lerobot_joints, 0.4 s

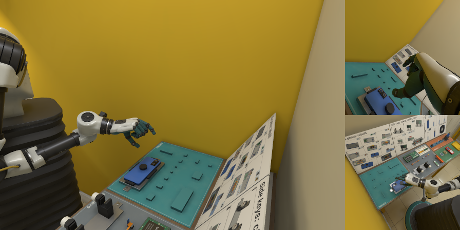R joints -25 12 123 -52 -45 65, 377 -352 142, 53 -36 -77, 64 -42 64, 48, tips 15 3 124, 15 90 125, 6 43 74, -10 40 66, -21 39 60. Torso joints 428. Base. Camera 23 -946 521, 60 71 -37, 77 -64 1
{"j1.pos": -25.0, "j2.pos": 11.8, "j3.pos": 123.0, "j4.pos": -52.2, "j5.pos": -44.6, "j6.pos": 64.8, "grip.pos": 50, "thumb_x.pos": 15.1, "thumb_y.pos": 3.4, "thumb_z.pos": 124.1, "index_x.pos": 14.8, "index_y.pos": 90.0, "index_z.pos": 124.9, "middle_x.pos": 6.5, "middle_y.pos": 43.2, "middle_z.pos": 74.2, "ring_x.pos": -9.6, "ring_y.pos": 39.8, "ring_z.pos": 65.9, "little_x.pos": -21.3, "little_y.pos": 39.0, "little_z.pos": 59.7, "t1.pos": 427.6, "forward.pos": 0.0, "left.pos": 0.0, "turn_left.pos": 0.0}

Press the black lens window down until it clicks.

{"j1.pos": -32.9, "j2.pos": 25.6, "j3.pos": 115.2, "j4.pos": -84.6, "j5.pos": -37.3, "j6.pos": 108.5, "grip.pos": 50, "thumb_x.pos": 15.2, "thumb_y.pos": 3.3, "thumb_z.pos": 124.1, "index_x.pos": 14.8, "index_y.pos": 90.2, "index_z.pos": 124.9, "middle_x.pos": 6.5, "middle_y.pos": 43.2, "middle_z.pos": 74.2, "ring_x.pos": -9.6, "ring_y.pos": 39.8, "ring_z.pos": 66.0, "little_x.pos": -20.9, "little_y.pos": 39.0, "little_z.pos": 59.0, "t1.pos": 427.6, "forward.pos": -0.2, "left.pos": 0.2, "turn_left.pos": 0.0}
